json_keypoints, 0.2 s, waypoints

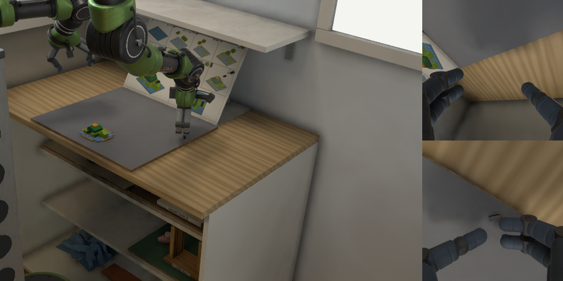R 507 -111 30, -3 -2 -100, -79 -61 3, 13, tips 0 -15 127, 12 15 129, -12 15 129. L 401 249 162, 45 21 -87, -76 60 -25, 74, tips 0 46 145, 12 -45 147, -12 -45 146. Base. Camera -642 -1063 779, 71 53 -46, 62 -78 8
{"right": {"points": [510.3, -109.0, 150.1, 520.4, -101.3, 29.6, 493.9, -121.5, 30.7], "thumb": [0.0, -14.9, 127.0], "index": [11.5, 15.5, 129.1], "middle": [-11.5, 15.5, 129.1]}, "left": {"points": [346.9, 223.9, 265.6, 365.4, 277.7, 149.9, 437.1, 221.2, 173.5], "thumb": [0.0, 46.3, 145.3], "index": [11.5, -45.1, 146.6], "middle": [-11.5, -45.0, 146.2]}, "base": [0.0, 0.0, 0.000]}

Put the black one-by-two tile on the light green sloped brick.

{"right": {"points": [510.4, -108.4, 149.8, 523.0, -99.1, 29.2, 491.7, -123.1, 30.5], "thumb": [0.0, -18.6, 129.9], "index": [11.5, 18.1, 130.7], "middle": [-11.5, 18.1, 130.7]}, "left": {"points": [347.1, 224.0, 265.5, 365.5, 277.8, 149.8, 437.2, 221.3, 173.3], "thumb": [0.0, 46.3, 145.1], "index": [11.5, -45.4, 146.6], "middle": [-11.5, -45.3, 146.3]}}
